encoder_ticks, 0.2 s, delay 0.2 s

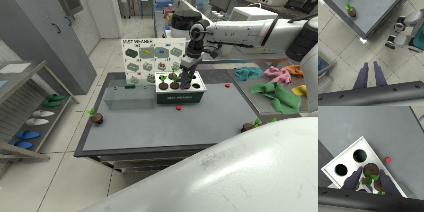R joints 104 53 -111 83 -80 81 3, 519 -354 133, 0 1 -100, -42 91 1, 61. L joints 105 81 -72 123 111 -115 -10, 311 360 291, 0 0 -100, -84 -54 -1, 20. Torso joints 367. Base. Head -23 52. Camera 140 -29 530, 57 -24 -78, -39 -92 0
3230,2652,788,2995,1136,2972,2080,61,3239,2967,1228,3448,3308,737,1937,20,367,0,0,2048,1790,2634

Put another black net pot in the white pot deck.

3316,2652,787,2992,1176,3047,2074,61,3240,2967,1228,3447,3309,736,1937,20,366,0,0,2048,1791,2634
